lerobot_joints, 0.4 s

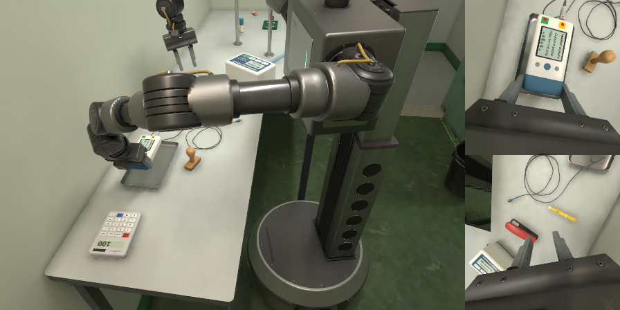R joints 121 43 -121 111 -71 29 52, 464 -300 213, -15 12 -98, 96 24 -12, 40. L joints 99 12 -129 68 -32 39 -121, 625 75 85, -11 -46 -88, -97 23 0, 70. Torso joints 717. Base. Camera 364 815 750, -3 -74 -67, -100 8 -4
{"right_j1.pos": 121.5, "right_j2.pos": 43.0, "right_j3.pos": -120.8, "right_j4.pos": 111.1, "right_j5.pos": -71.2, "right_j6.pos": 28.7, "right_j7.pos": 52.5, "right_grip.pos": 37, "left_j1.pos": 98.6, "left_j2.pos": 12.2, "left_j3.pos": -129.1, "left_j4.pos": 67.9, "left_j5.pos": -31.7, "left_j6.pos": 38.7, "left_j7.pos": -121.4, "left_grip.pos": 63, "t1.pos": 716.8, "forward.pos": 0.0, "left.pos": 0.0, "turn_left.pos": 0.0}

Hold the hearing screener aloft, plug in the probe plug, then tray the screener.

{"right_j1.pos": 121.5, "right_j2.pos": 43.0, "right_j3.pos": -120.8, "right_j4.pos": 111.1, "right_j5.pos": -71.2, "right_j6.pos": 28.7, "right_j7.pos": 52.5, "right_grip.pos": 37, "left_j1.pos": 96.6, "left_j2.pos": 11.9, "left_j3.pos": -129.6, "left_j4.pos": 66.5, "left_j5.pos": -30.5, "left_j6.pos": 38.5, "left_j7.pos": -122.5, "left_grip.pos": 54, "t1.pos": 716.9, "forward.pos": 0.1, "left.pos": 0.0, "turn_left.pos": 0.0}
